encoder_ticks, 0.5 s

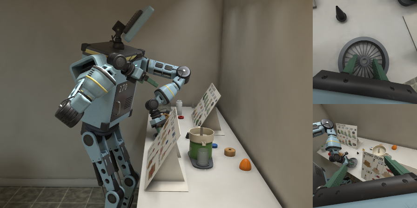R joints 37 65 15 136 -73 78 -4, 346 -253 424, 43 71 -56, 86 -52 0, 110. L joints 95 17 -132 128 -153 74 122, 308 77 23, 43 -9 -90, -19 -98 1, 45. Torso joints 493. Base. Camera 927 -1585 714, -36 89 -26, 93 38 1
2464,2784,2220,3601,1220,2940,2004,110,3126,2245,546,3503,309,2895,3434,45,493,0,0,2048

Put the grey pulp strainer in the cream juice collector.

2464,2784,2220,3601,1220,2940,2004,110,3125,2244,546,3502,308,2896,3434,0,493,0,0,2048
